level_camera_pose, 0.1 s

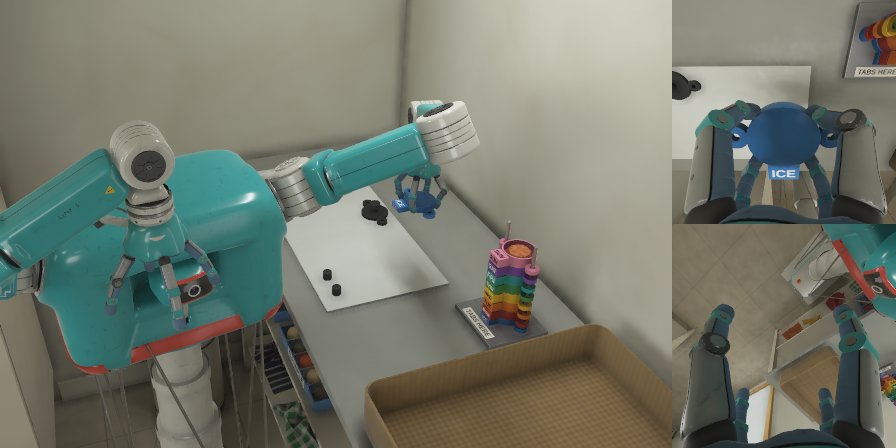R -237 612 784, 0 100 0, 88 0 47, 126, tips 0 -73 123, 72 0 123, 0 72 123, -72 0 123. L 200 847 1436, 0 100 0, 90 0 -43, 68, tips 0 40 123, 41 0 123, 0 -41 123, -41 0 123. Base. Camera 1925, 0 54 84, 100 0 0
R441653446500600500588500547126t500500500i500500500m500500500r500500500 L550712609500600500590500457068t500500500i500500500m500500500r500500500 B500500500

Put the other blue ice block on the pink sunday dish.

L558706600500600500590500457053t500480495i470500491m500530491r529500491
